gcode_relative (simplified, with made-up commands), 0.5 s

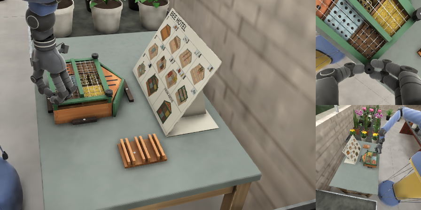R 431 -498 101, 2 -4 -100, 51 -86 4, 10, tips 0 -19 158, 15 15 159, -15 13 160. Base. Camera 281 -1409 754, 40 69 -60, 89 -45 7

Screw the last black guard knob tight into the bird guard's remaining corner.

G91 G1 X0.0 Y-0.4 Z3.4 A0.0 B0.0 C0.0 S0.0
M100 (thumb) 0.0 -1.3 1.2
M100 (index) 0.0 0.1 0.1
M100 (middle) 0.0 1.9 0.4
